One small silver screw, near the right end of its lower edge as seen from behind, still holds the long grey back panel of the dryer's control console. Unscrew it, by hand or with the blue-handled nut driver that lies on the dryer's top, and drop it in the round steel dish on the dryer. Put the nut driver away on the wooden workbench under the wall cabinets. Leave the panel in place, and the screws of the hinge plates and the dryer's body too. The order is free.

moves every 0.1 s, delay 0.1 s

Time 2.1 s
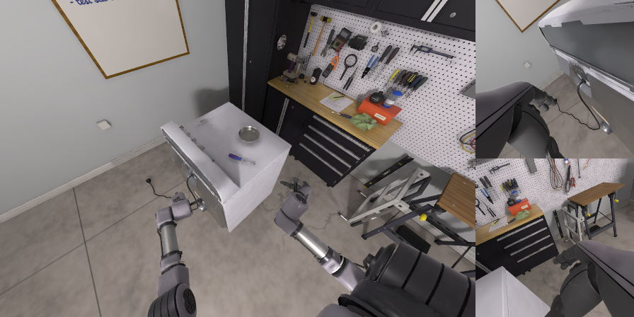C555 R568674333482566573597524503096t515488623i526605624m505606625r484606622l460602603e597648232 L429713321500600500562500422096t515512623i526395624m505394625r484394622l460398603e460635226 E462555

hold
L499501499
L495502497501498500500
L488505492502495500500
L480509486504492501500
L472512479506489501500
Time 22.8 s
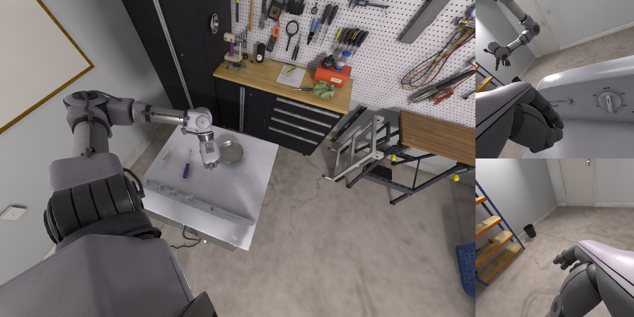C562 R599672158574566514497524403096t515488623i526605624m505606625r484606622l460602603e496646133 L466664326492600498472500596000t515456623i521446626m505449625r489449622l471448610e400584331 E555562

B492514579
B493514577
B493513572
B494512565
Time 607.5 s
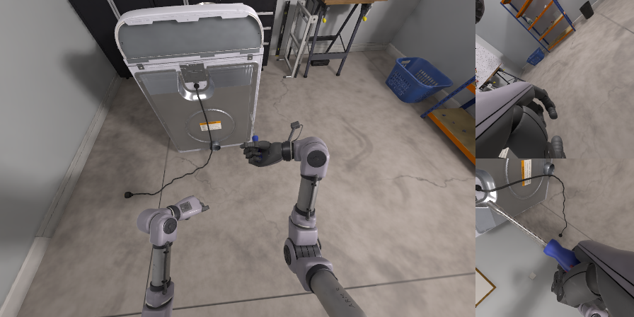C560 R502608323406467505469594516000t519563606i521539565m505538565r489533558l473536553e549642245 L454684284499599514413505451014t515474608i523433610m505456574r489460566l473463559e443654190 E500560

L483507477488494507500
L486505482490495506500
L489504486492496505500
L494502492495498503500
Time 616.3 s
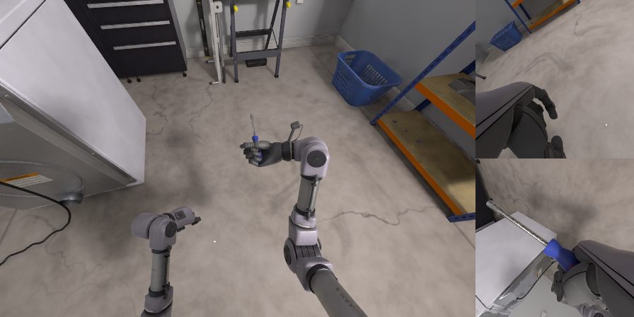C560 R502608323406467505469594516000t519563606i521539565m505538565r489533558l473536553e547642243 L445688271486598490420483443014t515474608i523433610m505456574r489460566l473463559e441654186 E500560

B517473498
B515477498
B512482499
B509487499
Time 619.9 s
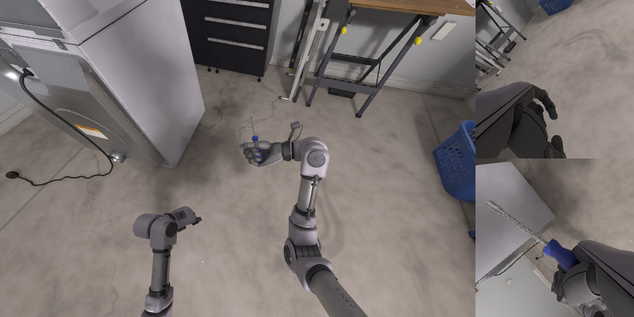C560 R502608323406467505469594516000t519563606i521539565m505538565r489533558l473536553e550642245 L446690271487599491419484444012t516472608i523435610m505456574r489460566l473463559e443654187 E500560

L515536502503503492500i500501500m500501500r500501500
L515541499503501491500t500498499i500503499m500500498r500500498l500499498
L516545497504500490500t500501500i500501500m500499500r500499500l500500501
L515548494504498490500t500500501l500500501
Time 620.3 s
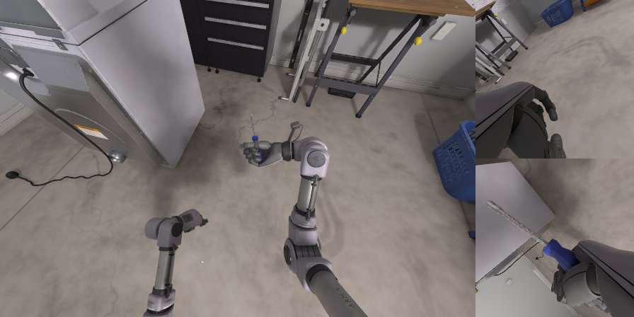C560 R502608323406467505469594516000t519563606i521539565m505538565r489533558l473536553e549642245 L453706272499600494416496446009t516471608i522437609m505457573r489460565l473462558e443653185 E500560

L513549491504497491500t500500501
L510547488504495493500r500500501
L507548485504493494500
L503546481503491495500
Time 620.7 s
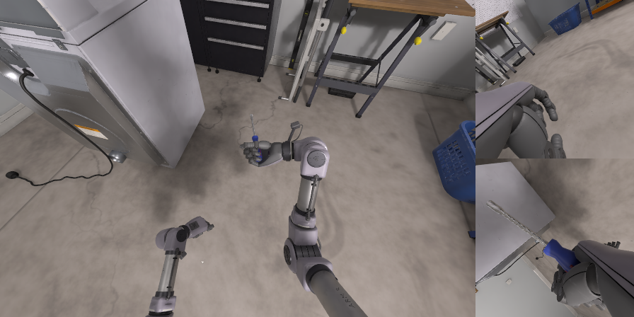C560 R502608323406467505469594516000t519563606i521539565m505538565r489533558l473536553e549642245 L458726268511599500419509442010t516471609i522436609m505456574r489460566l473462560e442653182 E500560

L500546477502490497500
L497544475501489499500
L494543472500489501500
L491539470500489502500
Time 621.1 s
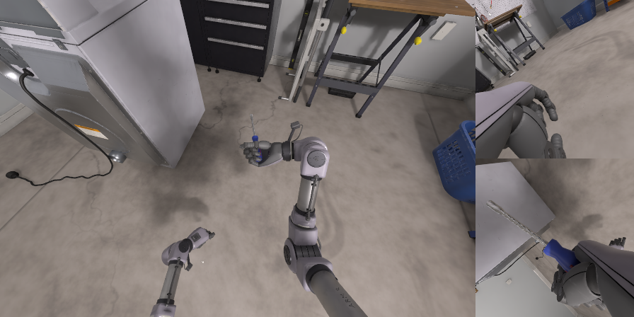C560 R502608323406467505469594516000t519563606i521539565m505538565r489533558l473536553e549642245 L458746259515599504429513431010t516471609i522436610m505456574r489460566l473462560e441652180 E500560

L489537468499489503500
L486534466498489505500
L486531466498490506500
L487525470498491506500
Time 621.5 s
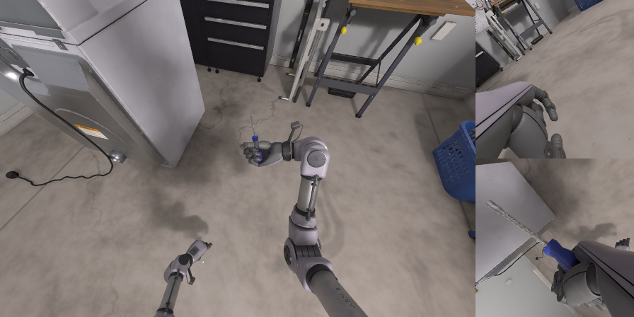C560 R502608323406467505469594516000t519563606i521539565m505538565r489533558l473536553e549642245 L453761245509600504441508420009t516471609i522436610m505456574r489460566l473462560e440651177 E500560

L489520474497493505500
L491514481498495504500
L493510486499497503500
L495507490499497502500
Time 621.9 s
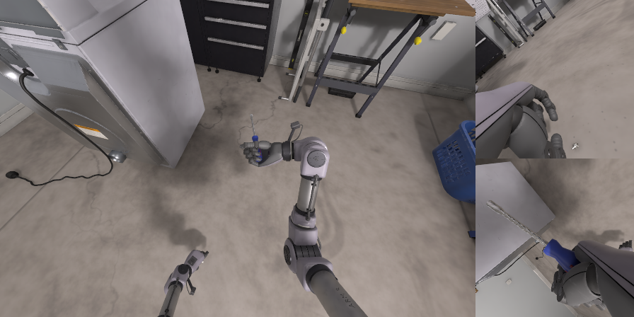C560 R502608323406467505469594516000t519563606i521539565m505538565r489533558l473536553e549642245 L448769235502600501448502415009t516471609i522436610m505456574r489460566l473462560e440651175 E500560

L497505493499498502500
L499503496
hold
hold
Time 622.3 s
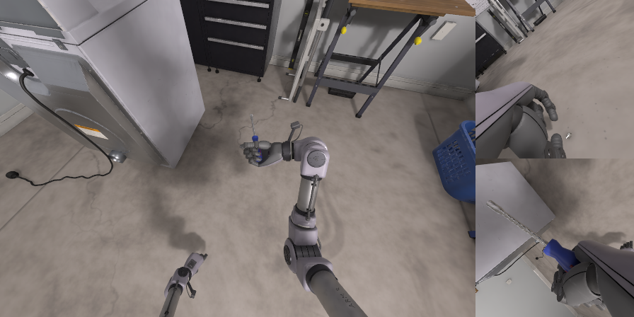C560 R502608323406467505469594516000t519563606i521539565m505538565r489533558l473536553e549642245 L447771232500600500450500413009t516471609i522436610m505456574r489460566l473462560e440651175 E500560

hold
L500503501
L500506500
L500509500
L500510500
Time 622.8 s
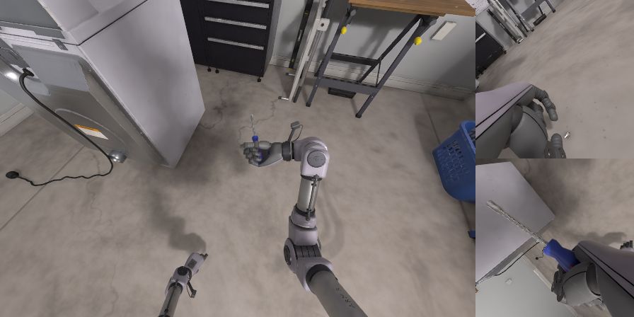C560 R502608323406467505469594516000t519563606i521539565m505538565r489533558l473536553e549642245 L447772232500600500450500413009t516471609i522436610m505456574r489460566l473462560e439651177 E500560

L500511501
L500510500
L501509500
L501508499
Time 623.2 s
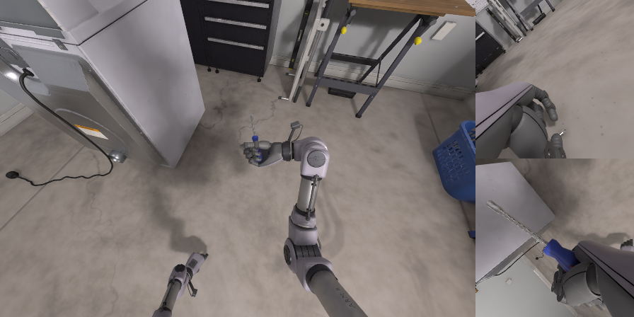C560 R502608323406467505469594516000t519563606i521539565m505538565r489533558l473536553e549642245 L447777232500600500450500413009t516471609i522436610m505456574r489460566l473462560e438652183 E500560

hold
hold
hold
hold
hold
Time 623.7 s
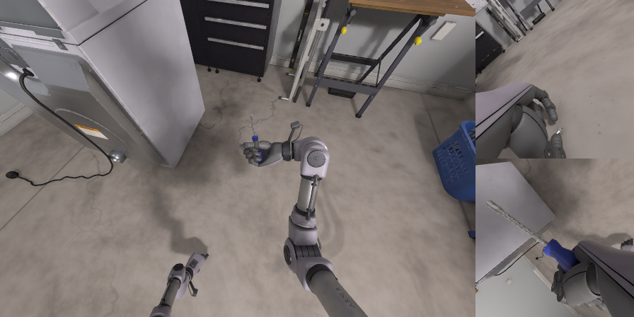C560 R502608323406467505469594516000t519563606i521539565m505538565r489533558l473536553e549642245 L447778232500600500450500413009t516471609i522436610m505456574r489460566l473462560e437653186 E500560

hold
L499500500
hold
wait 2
L501503501
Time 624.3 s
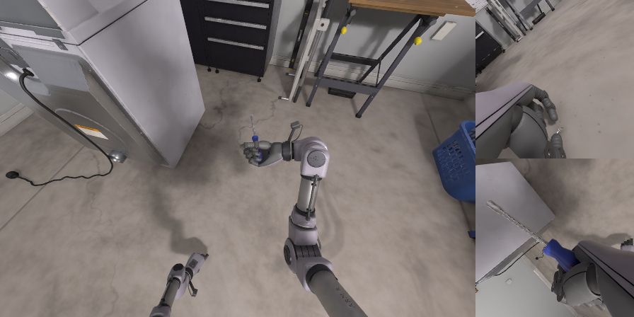C560 R502608323406467505469594516000t519563606i521539565m505538565r489533558l473536553e549642245 L447778232500600500450500413009t516471609i522436610m505456574r489460566l473462560e437653186 E500560

L501506501
L501507502
L500506501
L500505500
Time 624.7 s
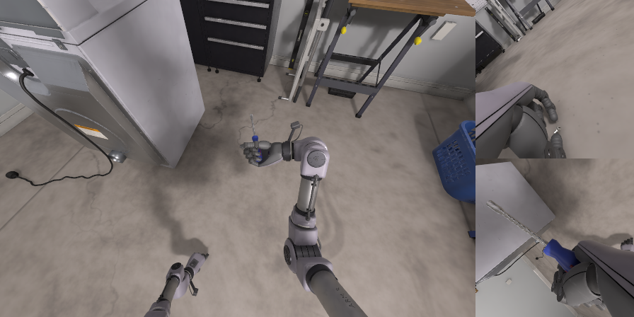C560 R502608323406467505469594516000t519563606i521539565m505538565r489533558l473536553e549642245 L448780233500600500450500413009t516471609i522436610m505456574r489460566l473462560e436654191 E500560

L500505499
L500504500
hold
L499502501e497500519
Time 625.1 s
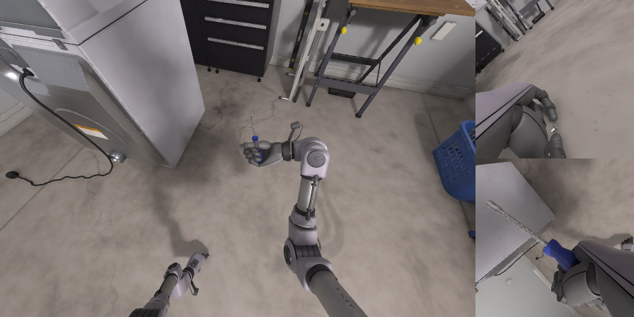C560 R502608323406467505469594516000t519563606i521539565m505538565r489533558l473536553e549642245 L448782232500600500450500413009t516471608i522437609m505456574r489460566l473462560e434654199 E500560

Li500499501e496499523
hold
Lt500499501i500500501r500500499
Lt500497500i500503500m500500497r500500497l500500498
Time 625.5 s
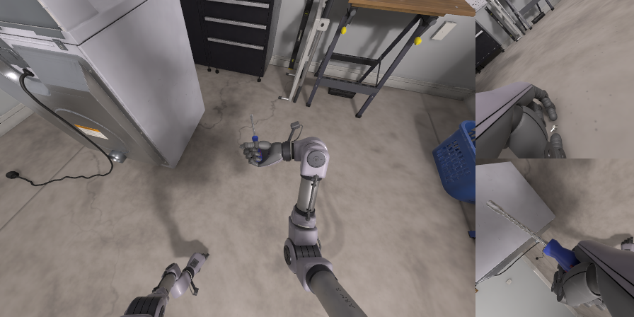C560 R502608323406467505469594516000t519563606i521539565m505538565r489533558l473536553e549642245 L448782232500600500450500413010t516471607i522437608m505456574r489460566l473462560e433654205 E500560

hold
Lm500500497r500500497l500500497
Lm500500497r500500497
hold
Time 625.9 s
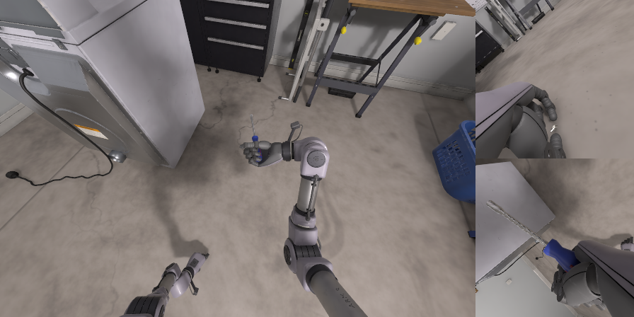C560 R502608323406467505469594516000t519563606i521539565m505538565r489533558l473536553e549642245 L448782232500600500450500413010t516472606i522437608m505456571r489460563l473462557e433654206 E500560

Lm500500497r500500497l500500498
hold
Lm500500497r500499498l500500498
hold
Lm500500498r500499498l500499498
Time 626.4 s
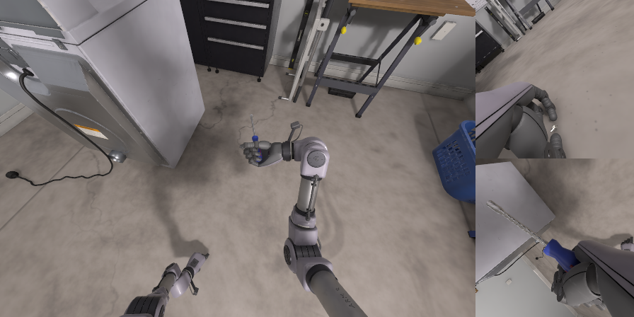C560 R502608323406467505469594516000t519563606i521539565m505538565r489533558l473536553e549642245 L448782233500600500450500413010t516471606i522437608m505456566r488459559l473462554e433654206 E500560

Le501501493
Le502501487
hold
L499499500
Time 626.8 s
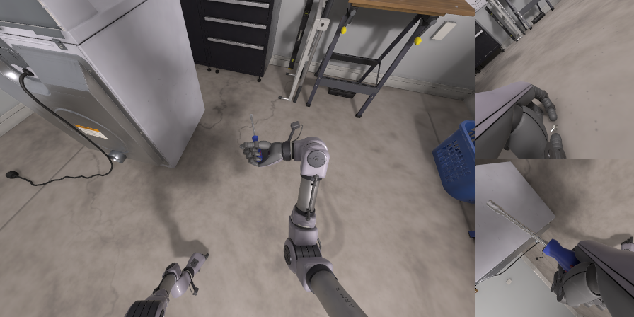C560 R502608323406467505469594516000t519563606i521539565m505538565r489533558l473536553e549642245 L448782233500600500450500413010t516471606i522437608m505456565r488458557l473461553e434654203 E500560

hold
Lt500497500r500499500l500499499
L500499500t500497500i500502500
hold
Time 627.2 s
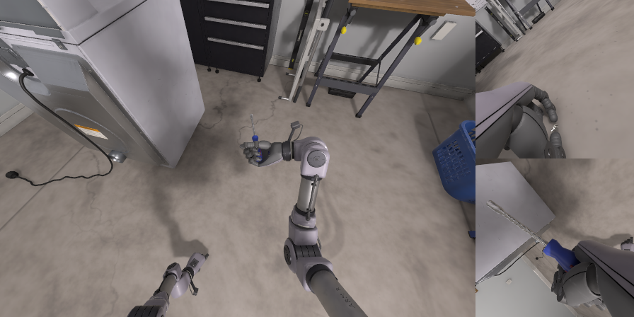C560 R502607323406467505469594516000t519563606i521539565m505538565r489533558l473536553e549642245 L447782232500600500450500413006t516469607i522439608m505456565r488458557l472461552e434654200 E500560

Lt500498500i500502500
Lt500498500i500502500
Lt499501502i500499502m500501509r500503509l501502508
Lt500498502i500502502
Lt500496501i500504501m500500507r500501507
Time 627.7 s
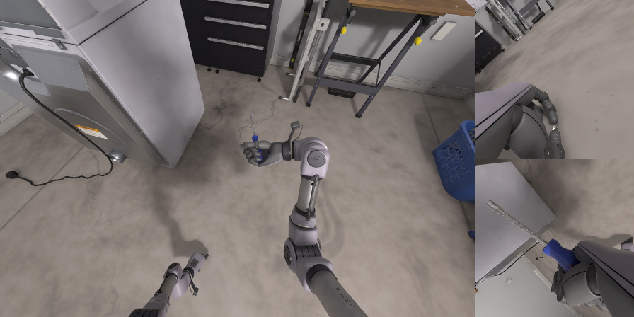C560 R502607323406467505469594516000t519563606i521539565m505538565r489533558l473536553e549642245 L447782232500600500450500413002t516466607i522441608m505457567r488459559l473461554e434654199 E500560

hold
Lt500496500i500505500
Lt500501500i500501500
Lt500498499i500502499m500500499r500500499l500500499
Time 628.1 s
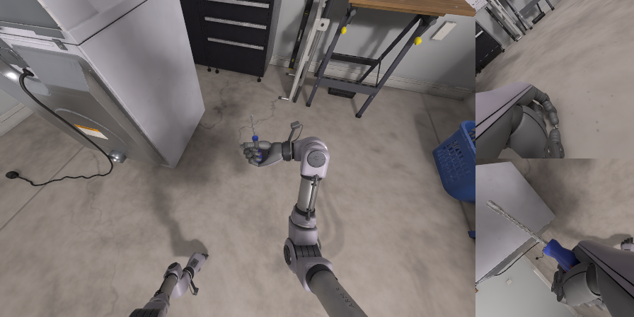C560 R502608323406467505469594516000t519563606i521539565m505538565r489533558l473536553e549642245 L448782233500600500450500413000t516464608i522444610m505457574r489460566l473463560e434654198 E500560

Lt501497498i500503498m500500497r500500497l500500497
hold
Li500503499m500500497r500500497l500500497
Lm500500497r500500497l500500498
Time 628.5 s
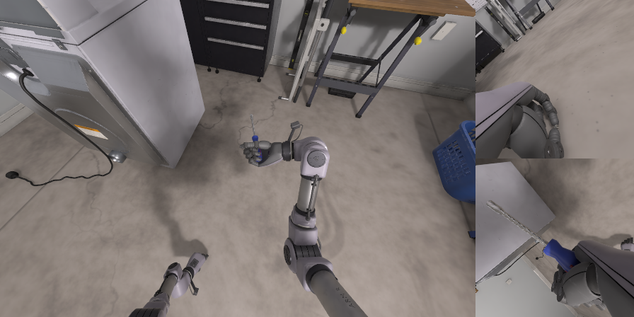C560 R502608323406467505469594516000t519563606i521539565m505538565r489533558l473536553e549642245 L447782233500600500450500413000t516463607i522445609m505457572r489460564l473463557e434654199 E500560

Lt500497500i500503499m500500497r500500497l500500498
Lm500500497r500500497l500500498
L500499500m500500497r500499497l500499498
L500498500i500503499m500500497
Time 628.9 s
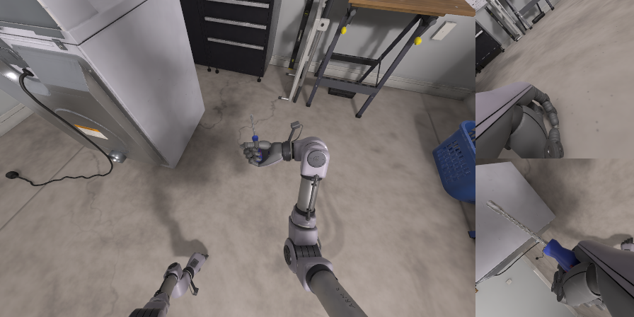C560 R502607323406467505469594516000t519563606i521539565m505538565r489533558l473536553e549642245 L447782233500600500450500413000t515463608i522446609m505456568r489460560l473463555e434654199 E500560

L500497499
L500495499t501496499i500503499m500499499r500499499l500499499
L501493500i500503499m500499499
L501492501i500503499l500499499
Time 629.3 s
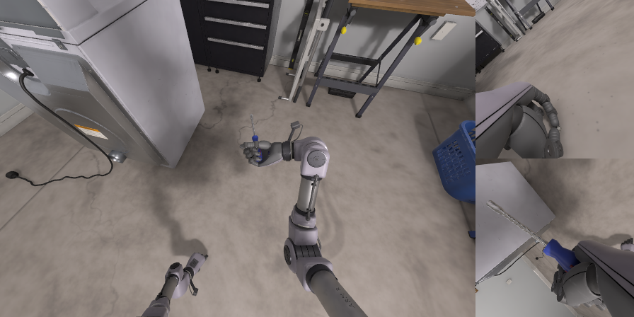C560 R502608323406467505469594516000t519563606i521539565m505538565r489533558l473536553e549642245 L447781232500600500450500413000t515461608i521447608m505456565r488458558l473461553e436654193 E500560

L500493501t500498499i500503499
L500496500
L500498500i500503498
hold
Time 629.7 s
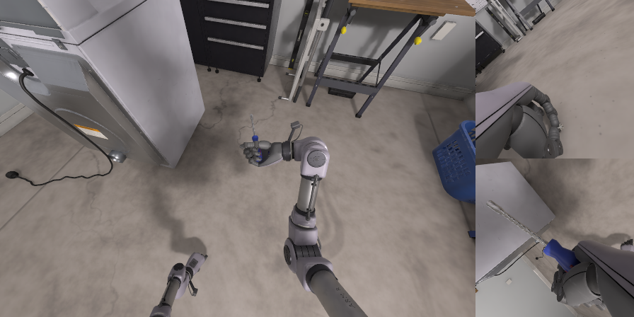C560 R502608323406467505469594516000t519563606i521539565m505538565r489533558l473536553e549642245 L447778232500600500450500413000t516460608i521448609m505455564r488458557l472460552e437653186 E500560

Lt501497499i500503498
L500499500
L500497500
L500494500
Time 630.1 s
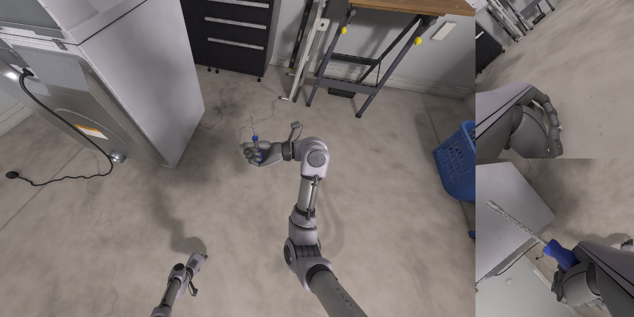C560 R502608323406467505469594516000t519563606i521539565m505538565r489533558l473536553e549642245 L447778232500600500450500413000t516460608i521448609m505455564r488458557l472460552e437653186 E500560

L500492500
L500491500
L500491500
L500493500
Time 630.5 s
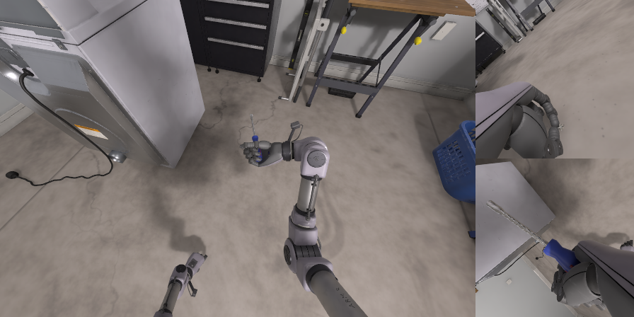C560 R502608323406467505469594516000t519563606i521539565m505538565r489533558l473536553e549642245 L447775233500600500450500413000t516460608i521448609m505455564r488458557l472460552e439652181 E500560

hold
hold
hold
hold
L501495509502501499500
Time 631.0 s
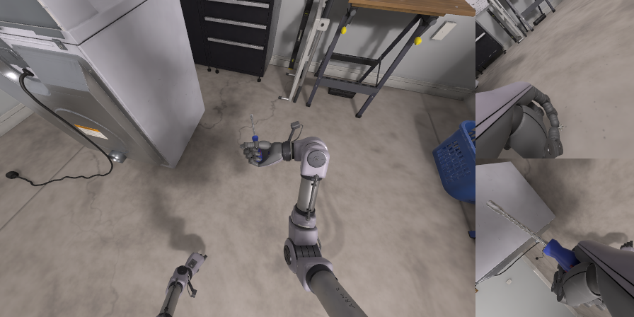C560 R502608323406467505469594516000t519563606i521539565m505538565r489533558l473536553e549642245 L447773233500600500450500413000t516460608i521448609m505455564r488458557l472460552e439651178 E500560

L502490518503501498500
L502484527504502498500
L503480533505503497500
L504476538506504497500
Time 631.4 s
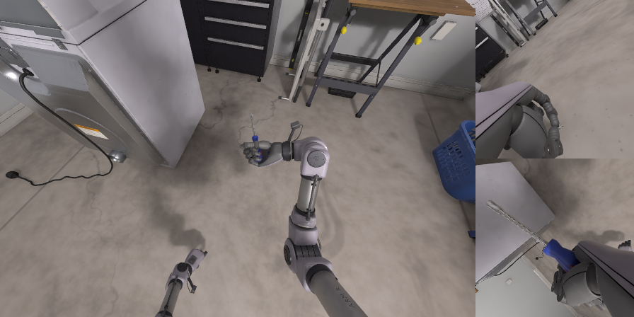C560 R502608323406467505469594516000t519563606i521539565m505538565r489533558l473536553e549642245 L448769239502600504449504414000t516460608i521448609m505455564r488458557l472460552e439651178 E500560

L503473540506504497500
L504471539506504497500
L504469538506504497500
L503467537506504497500
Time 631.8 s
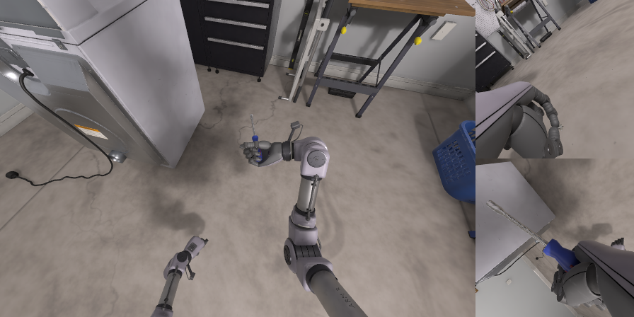C560 R502608323406467505468594516000t519563606i521539565m505538565r489533558l473536553e549642245 L450758256507599512444514418000t516460608i521448609m505455564r488458557l472460552e439652180 E500560

L502465535506504498500
L502464534505504499500
L502462533505504499500
L501461531505503499500
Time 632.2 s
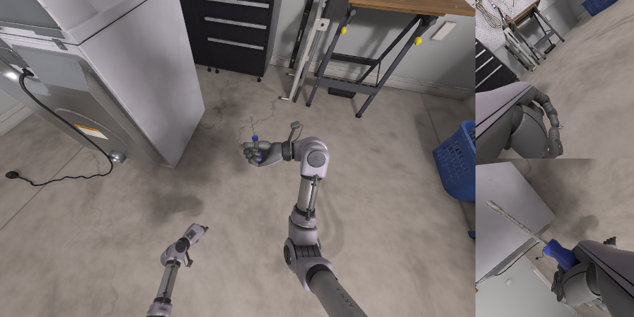C560 R502608323406467505468594516000t519563606i521539565m505538565r489533558l473536553e550642245 L451743271510598519440522423000t516460608i521448609m505455564r488458557l472460552e438652181 E500560

L500460528505503500500
L499459526505503501500
L499456526505503501500
L499456523504502501500
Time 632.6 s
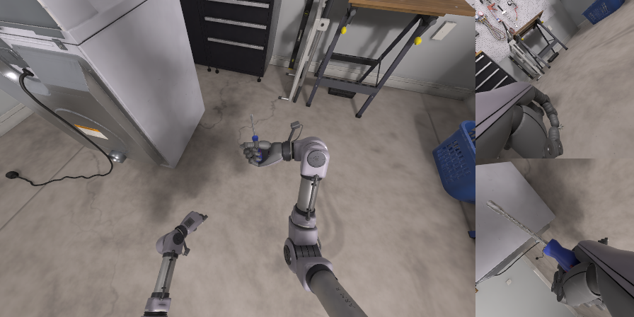C560 R502608323406467505468594516000t519563606i521539565m505538565r489533558l473536553e549642245 L451726284511596526436527428000t516460608i521448609m505455564r488458557l472460552e437652183 E500560

L498455522504501501500
L497454520504501502500
L497454517504501502500
L496453514504500502500
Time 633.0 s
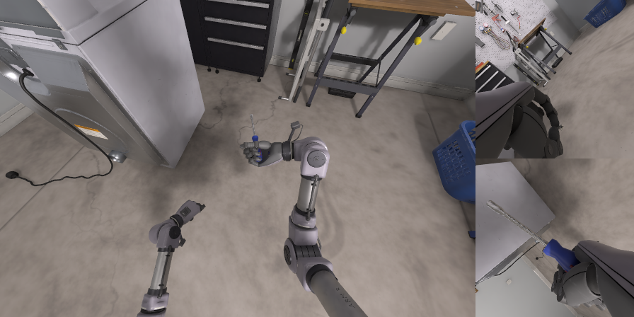C560 R502608323406467505469594516000t519563606i521539565m505538565r489533558l473536553e549642245 L450707293510595531434530431000t516460608i521448609m505455564r488458557l472460552e436653184 E500560

L496452512504499503500
L495452510504498503500
L495452508504498502500
L494455505504497502500
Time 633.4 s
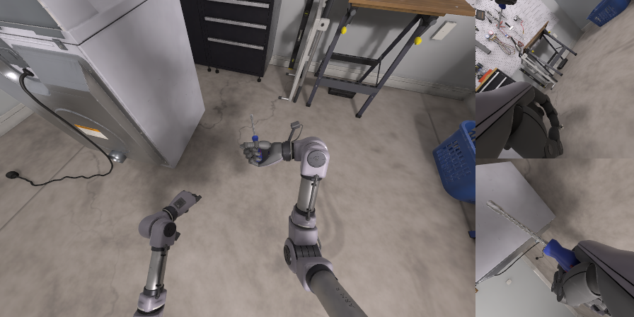C560 R502608323406467505468594516000t519563606i521539565m505538565r489533558l473536553e550642245 L448686298506593537433531432000t516460608i521448609m505455564r488458557l472460552e436653186 E500560

L494458503503497503500
L495467501502497502500
L496475500502498501500t500498500i500504498
L498486500
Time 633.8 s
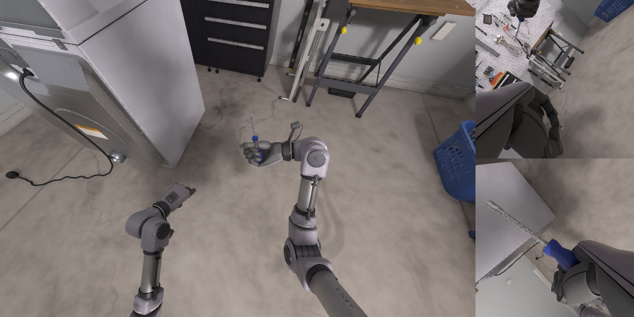C560 R502608323406467505468594516000t519563606i521539565m505538565r489533558l473536553e550642245 L446669300501591541435532431000t516460608i521448609m505455564r488458557l472460552e435653188 E500560

L499495500501499500500
hold
L500501500500500500500
R500499500
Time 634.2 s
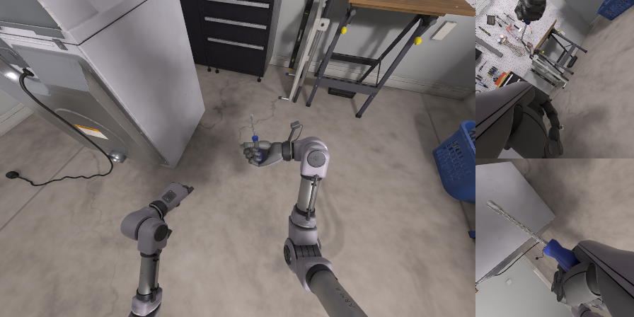C560 R502608323406467505469594516000t519563606i521539565m505538565r489533558l473536553e550642245 L445665300500591542436533430000t515460608i521448609m505455564r488458557l472460552e435653188 E500560

R500498500 L500498500
R500495500e500495500 L500495500e501495500
R500492500e500491500 L500492500e501491500
R500488500e500487500 L500489500e501487500
